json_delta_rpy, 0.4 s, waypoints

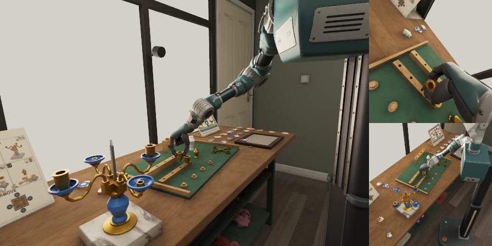R 437 -278 99, 0 0 -100, 100 -8 0, 20, tips 15 29 124, 24 64 125, 6 64 125, -10 41 57, -21 41 52. Base. Camera 248 553 399, 19 -96 -19, -98 -18 -4

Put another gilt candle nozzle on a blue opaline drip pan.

{"arm": {"position": {"x": -23.1, "y": 76.3, "z": 57.5}, "rotation": {"roll": -0.2, "pitch": -0.5, "yaw": 3.2}, "grip": 0.06, "thumb": {"thumb_x": 0.5, "thumb_y": 13.9, "thumb_z": -4.0}, "index": {"index_x": -1.2, "index_y": -6.1, "index_z": -1.8}, "middle": {"middle_x": -0.3, "middle_y": -7.4, "middle_z": -2.7}, "ring": {"ring_x": -0.8, "ring_y": 1.1, "ring_z": -1.7}, "little": {"little_x": 0.0, "little_y": 0.8, "little_z": -0.9}}, "base": {"forward": 0.0, "left": -0.1, "turn_left": 0.0}}
